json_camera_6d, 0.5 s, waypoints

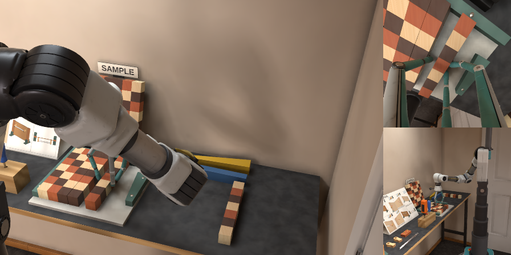R -248 166 1311, -2 85 52, 96 17 -24, 38, tips 0 -49 200, 13 5 199, -14 5 200. Base. Camera 878, 2 -85 -53
{"arm": {"position": [-0.248, 0.166, 1.311], "rotation": [0.292, -0.494, 0.819, 0.956, 0.173, -0.236], "gripper": 0.038, "thumb": [0.000, -0.049, 0.200], "index": [0.013, 0.005, 0.199], "middle": [-0.014, 0.005, 0.200]}, "base": [0.000, 0.000, 0.000]}

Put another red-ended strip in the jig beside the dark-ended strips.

{"arm": {"position": [-0.249, 0.167, 1.311], "rotation": [0.292, -0.494, 0.819, 0.956, 0.173, -0.236], "gripper": 0.037, "thumb": [0.000, -0.043, 0.200], "index": [0.013, 0.007, 0.199], "middle": [-0.013, 0.009, 0.199]}, "base": [0.000, 0.000, 0.000]}
